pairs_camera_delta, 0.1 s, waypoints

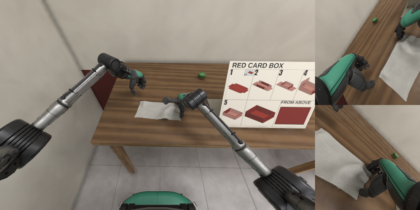R 122 24 634, 1 64 77, 0 -77 64, 65, tips 15 7 125, 21 87 126, 4 87 125, -12 83 121, -28 84 109. L -100 -79 620, 0 67 74, -58 60 -54, 45, tips 15 -17 124, 21 -77 126, 4 -76 125, -12 -78 122, -27 -79 109. Base. Head 0 42. Camera 1306, 0 -66 -75

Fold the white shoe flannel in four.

R: position x=+0 y=-5 z=-5 rotation rx=+0.1 ry=+0.0 rz=+0.0 grip=+1 thumb thumb_x=+0 thumb_y=-1 thumb_z=+0 index index_x=+0 index_y=+0 index_z=+0 middle middle_x=+0 middle_y=-1 middle_z=+0 ring ring_x=+0 ring_y=-1 ring_z=+0 little little_x=+0 little_y=-1 little_z=+0 | L: position x=+0 y=-1 z=+0 rotation rx=-0.1 ry=-0.3 rz=-0.3 grip=+1 thumb thumb_x=+0 thumb_y=+1 thumb_z=+0 index index_x=+0 index_y=-1 index_z=-1 middle middle_x=-1 middle_y=+1 middle_z=+0 ring ring_x=+0 ring_y=+0 ring_z=+0 little little_x=+0 little_y=+0 little_z=+0 | base forward=+0 left=+0 turn_left=+0.0 | head pan=-0.1 tilt=+0.0
